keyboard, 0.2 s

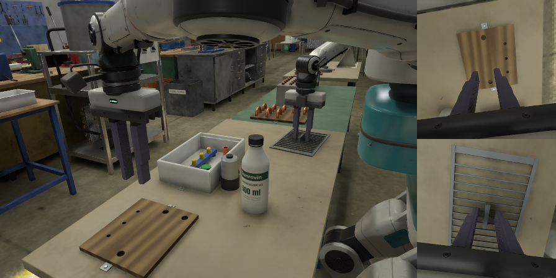R 328 389 971, 0 100 0, 81 0 -58, 33. L -154 259 486, 0 100 0, -88 0 48, 31. Base. Camera 409, -2 37 93, 100 5 0

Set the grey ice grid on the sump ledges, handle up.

R> f1 x33
